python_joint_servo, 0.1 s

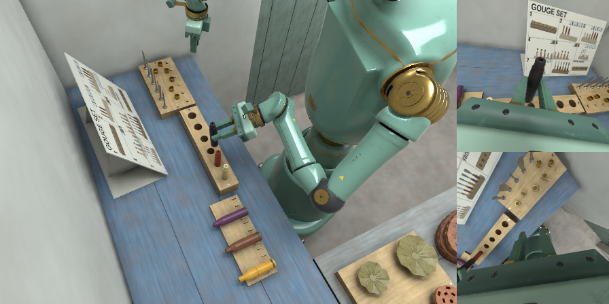R joints 73 47 -62 101 118 -127 -68, 498 -263 1016, 6 -2 -100, -34 -94 -1, 26. L joints 43 24 -75 118 13 -106 -70, 486 60 952, 90 -1 -44, -1 -100 1, 22. Torso joints 361. Base. Camera 621 643 1814, -16 -50 -85, -98 21 6
right.servo_j([1.283, 0.818, -1.089, 1.755, 2.066, -2.211, -1.178])
right.gripper.move(0.026)
left.servo_j([0.742, 0.422, -1.309, 2.057, 0.230, -1.844, -1.218])
left.gripper.move(0.022)
torso.move(0.361)
base.move(0.000, 0.000, 0.000)

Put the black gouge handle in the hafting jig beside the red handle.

right.servo_j([1.282, 0.819, -1.088, 1.755, 2.065, -2.210, -1.179])
left.servo_j([0.726, 0.403, -1.412, 1.930, 0.042, -1.729, -1.144])
left.gripper.move(0.000)
